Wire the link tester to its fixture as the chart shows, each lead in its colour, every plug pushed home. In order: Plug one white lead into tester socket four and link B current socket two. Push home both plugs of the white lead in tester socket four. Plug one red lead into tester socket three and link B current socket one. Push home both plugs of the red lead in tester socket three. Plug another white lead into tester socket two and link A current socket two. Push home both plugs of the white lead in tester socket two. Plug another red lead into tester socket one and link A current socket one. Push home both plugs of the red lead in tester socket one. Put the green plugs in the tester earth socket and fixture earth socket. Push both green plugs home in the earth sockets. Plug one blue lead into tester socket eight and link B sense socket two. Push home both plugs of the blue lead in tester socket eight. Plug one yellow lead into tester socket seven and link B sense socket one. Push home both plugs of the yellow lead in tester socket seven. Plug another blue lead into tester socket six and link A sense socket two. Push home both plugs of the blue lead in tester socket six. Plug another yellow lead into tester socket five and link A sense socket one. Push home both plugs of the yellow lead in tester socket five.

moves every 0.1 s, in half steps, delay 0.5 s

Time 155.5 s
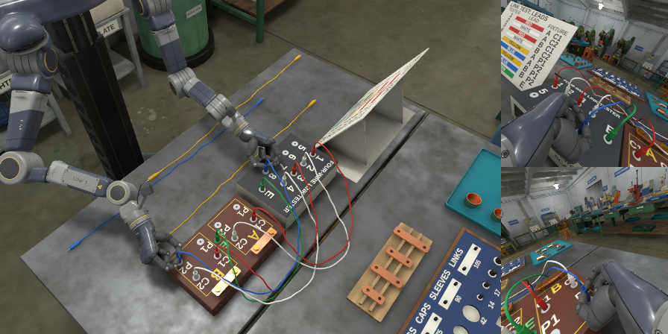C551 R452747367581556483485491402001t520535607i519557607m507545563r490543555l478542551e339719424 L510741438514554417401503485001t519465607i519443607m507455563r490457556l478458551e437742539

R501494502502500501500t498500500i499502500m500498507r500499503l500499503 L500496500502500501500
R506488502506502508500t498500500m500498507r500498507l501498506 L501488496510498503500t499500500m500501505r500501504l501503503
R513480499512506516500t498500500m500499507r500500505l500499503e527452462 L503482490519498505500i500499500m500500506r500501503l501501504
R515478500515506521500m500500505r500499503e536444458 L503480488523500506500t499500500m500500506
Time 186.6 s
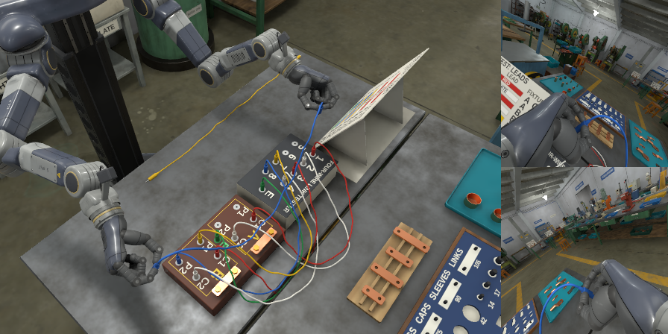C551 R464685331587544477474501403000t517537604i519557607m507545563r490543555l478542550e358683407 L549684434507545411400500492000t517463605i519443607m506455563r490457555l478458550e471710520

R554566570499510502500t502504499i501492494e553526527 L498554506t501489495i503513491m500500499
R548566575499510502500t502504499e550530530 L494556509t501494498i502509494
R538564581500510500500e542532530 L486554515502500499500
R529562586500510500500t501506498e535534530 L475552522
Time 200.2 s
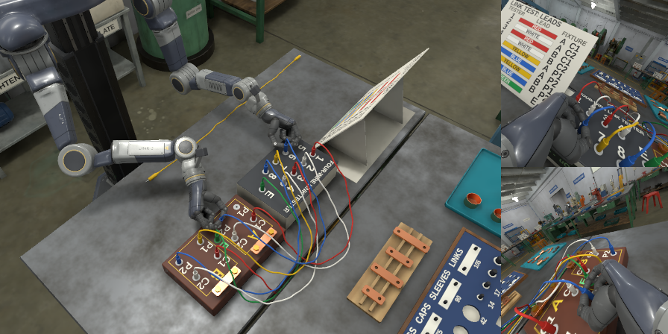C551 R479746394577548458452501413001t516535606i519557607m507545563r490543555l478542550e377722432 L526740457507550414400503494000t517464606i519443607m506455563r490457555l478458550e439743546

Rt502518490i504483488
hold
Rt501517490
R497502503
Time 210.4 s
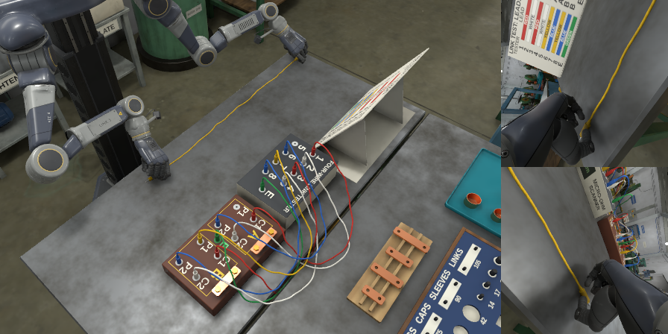C551 R420765448477590462585500448009t517530606i518564607m506543574r490540566l479539560e364708417 L549765602534590527438500579009t517470607i518436608m506457575r490460566l478461560e452736578

Ri501496501 Li500504501
Rt500502501i500496501 Li501504501
Rt500502501i500496501 Li500504501
Ri500496501 Li500502500
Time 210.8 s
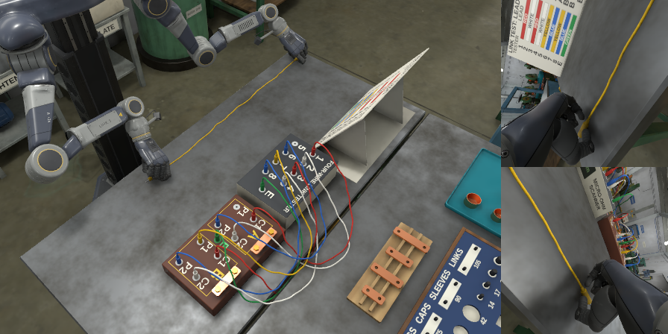C551 R420766448478590463585499447009t517530606i518564607m506543574r490540566l479539560e364708417 L549766602535590527438500578009t517470606i518436607m506457575r490460566l478461560e452736578

Rt501499501i500501501 Lt501495497i501505497m500500498r500500498l501500498
Rt501505497i501495497m500500499r500500499l500500499 Lt502488493i502512493m500500497r500500497l501500497
Rt502512493i502488493m500500497r500500497l501500497 Lt503482489i504517490m500500497r500500497
Rt503517489i504483490 Lm500500497r500500497l501500497
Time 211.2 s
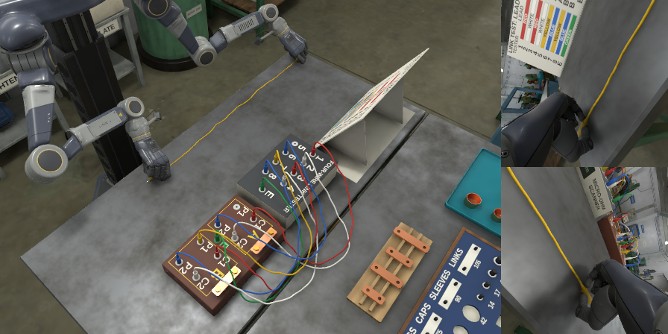C551 R420765448478590463585499447002t517534606i518560607m506543574r490540566l479539560e364708417 L549766602535590527438500579002t517466606i518441607m506457575r490460566l478461560e452736578

Rt503517490i503484491m500500497r500500497l501501497 Lt503481489i504518490m500500497r500500497
Rt503518490i503483491m500500497r500500497l501500497 Lt503481488m500500497r500500497l500500498
Rm500500497l500500498 Lm500500497r500500497l500500498
Rt503518489i503483491m500500497r500500497l500500498
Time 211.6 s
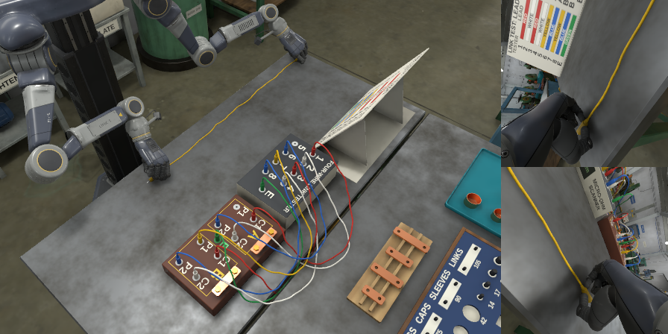C551 R420766448478590463585499447001t517535605i519559606m506543574r490540565l479539559e364709417 L549766602534590527438500578001t517465606i518442606m506457572r490460564l479461558e452737578

Lm500500497r500499497l500499498
R498504501i503483490m500500497r500501497l500501498 L498502501
R503494497498500499500 L500492494497500497500m500500497l500499498
R510482492495500495500m500500497l500501498 L503478482493500494500
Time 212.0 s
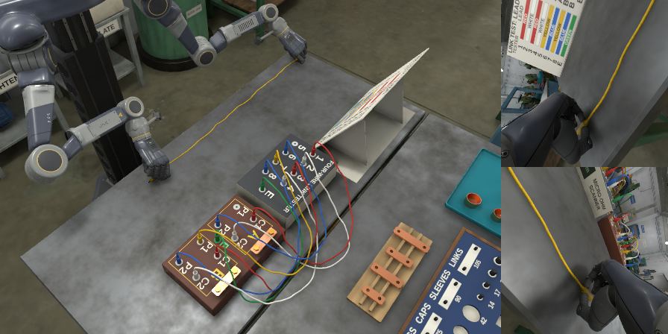C551 R420765448478590463585499447000t517536606i520558606m507543569r490540561l479539555e364708417 L549766602535590527438500579000t517465606i518442607m507457568r490460560l479461555e452736578

R521462483491502487500t503517489i503485491m500501498r500501498 L507460467490498491500t503482488i503516490m500499498r500499499l500499499
R530446475489502480500t502513492i502489494m500501498 L509446453483496487500t503486491i503512493m500499498r500499498l500499499
R541436463486504474500t501508495i501493497m500501498l500501499e507474488 L516436434476494481500t502491494i501508496l500499499
R552430452484508467500m500501498r499501499e509472488 L520430416468490479500m500499499r499499499l500499499
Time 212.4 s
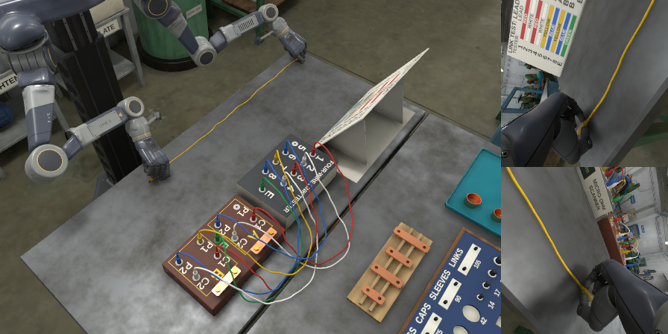C551 R421765448478590463585499447000t517535606i518558607m507543566r490541558l479540553e364708417 L549765601535590526438501578000t517465607i518443607m507456565r490459558l479460552e452737578

R558430445482510460500m500501499e507474489 L525426405463488476500t501490494i502508495r499498500
R560430439479512455500t501509495i501492496r499502499e505476491 L527428400460488473500t501491495i502507496
R558430437479512455500t501511493i502490494r500501500e504480493 L526430397458486472500t501489494i502509495
R556432436481512456500t502513492i503489493m500500501e503486495 L522432396457486474500t502487492i502511493m500500501
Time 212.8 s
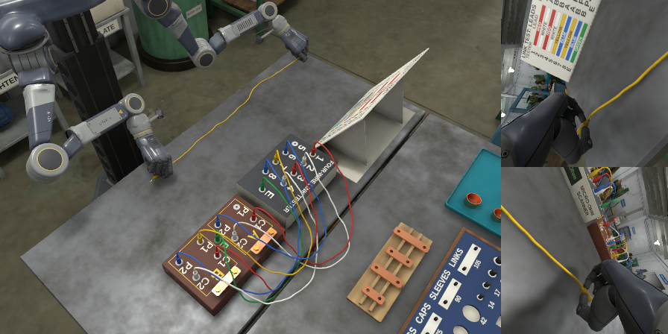C551 R428754442490589456583483446001t518535606i518558607m507545563r490541556l478541551e365705415 L552755591543589516437517576001t518465607i518443607m507455562r490458556l478458551e451738574

R547434434485512457500t502515491i503487492e496486493 L511432391460486479500t502485491i502513492
R535434433489510458500t502517490i501485491e489486493 L499432388461486483500t502484490i501515491
R523436431494510459500t504517490i500484489e478488490 L486434389461486490500t503486492i500514491
R512436433502510461500e470490490 L474436389462488496500t504485491i503515490
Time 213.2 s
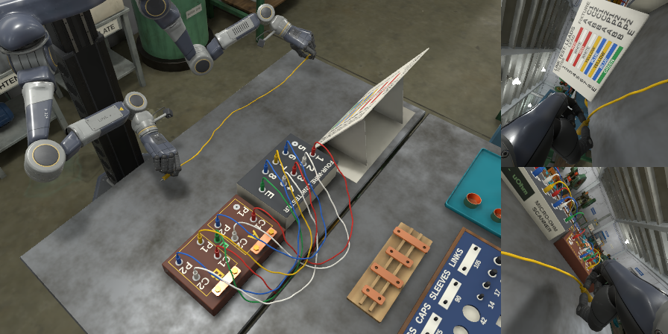C551 R443739428512581443567451445001t518535606i518558607m507545562r490543556l478542551e367699414 L559739568559581496436549559001t518465606i520443607m507455562r490457556l478458551e447740567

R501438434507510465500t504513493i502486492m500500499e463490490 L463436391463490500500t504483490i504516489
R492440436511508466500t503508496i502491495r500501499l500501499e457492491 L457438391464492505500t504482489i504517488
R486442438515506467500t502506497i501493496e450496493 L452442394464492509500
R479442440517506469500e448496494 L445442396465494513500
